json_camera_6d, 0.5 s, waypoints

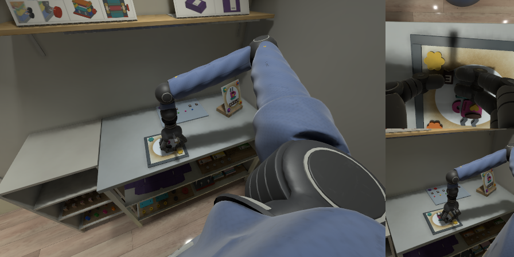R -110 118 848, 1 73 68, -94 23 -24, 16, tips 0 -20 158, 15 18 160, -15 18 161. Camera 1492, 0 -72 -69
{"arm": {"position": [-0.110, 0.118, 0.848], "rotation": [0.331, 0.642, -0.691, -0.944, 0.231, -0.237], "gripper": 0.016, "thumb": [0.000, -0.020, 0.158], "index": [0.015, 0.018, 0.160], "middle": [-0.015, 0.018, 0.161]}}

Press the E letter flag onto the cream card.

{"arm": {"position": [-0.125, 0.123, 0.847], "rotation": [0.331, 0.646, -0.688, -0.943, 0.196, -0.270], "gripper": 0.016, "thumb": [0.000, -0.020, 0.158], "index": [0.015, 0.018, 0.161], "middle": [-0.015, 0.018, 0.161]}}
